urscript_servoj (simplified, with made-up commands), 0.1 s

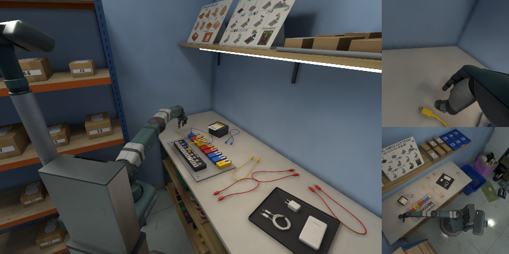R joints 0 73 31 36 30, 883 23 56, 12 30 -95, 91 -41 -2, 16, tips 15 25 124, 15 68 125, 6 43 74. Torso joints 603. Base. Camera -438 -438 742, 86 25 -45, 26 -96 -3
servoj([0.0083, 1.2779, 0.5338, 0.6317, 0.5282])
rq_move(213)
set_thumb([0.015, 0.025, 0.124])
set_index([0.015, 0.068, 0.125])
set_middle([0.006, 0.043, 0.074])
set_torso([0.603])
set_base([0.000, 0.000, 0.0000])

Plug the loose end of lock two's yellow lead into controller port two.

servoj([0.0093, 1.2746, 0.5420, 0.6261, 0.5264])
set_middle([0.007, 0.044, 0.074])
